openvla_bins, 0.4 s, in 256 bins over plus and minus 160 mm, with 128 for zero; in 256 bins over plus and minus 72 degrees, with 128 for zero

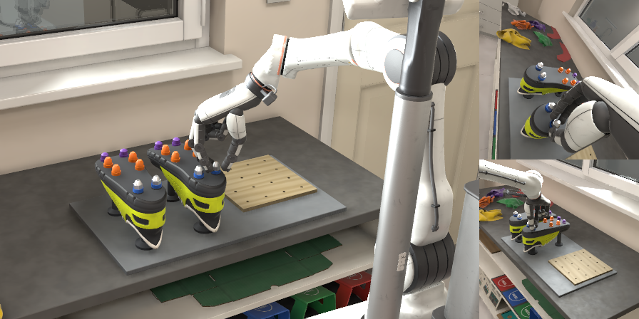R -50 7 1808, -4 90 43, -99 -11 12, 15, tips 21 48 176, 34 83 178, 9 85 178, -14 57 94, -30 55 85. Base. Camera 981, 4 -90 -44

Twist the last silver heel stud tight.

127 128 128 128 137 132 20 128 134 129 128 132 128 128 128 128 128 128 128 128 128 128 128 128 128
